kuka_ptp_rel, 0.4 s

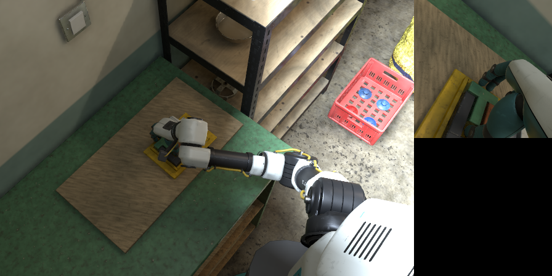R joints 2 35 105 12 -75 41, 447 -448 50, 0 0 -100, 85 -53 0, 65, tips 15 7 124, 23 86 126, 6 86 126, -10 41 58, -22 40 52. Torso joints 431. Base. Camera 228 160 1295, 7 -46 -88, -98 -18 2

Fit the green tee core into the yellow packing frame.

PTP_REL {A1 0.34, A2 1.42, A3 1.90, A4 1.25, A5 -2.08, A6 0.68}
GRIP(65.1)
SET_index({index_x 0.1, index_y -1.0, index_z 0.1})
SET_ring({ring_x -0.6, ring_y 0.5, ring_z 4.4})
SET_little({little_x -0.4, little_y 0.5, little_z 3.6})
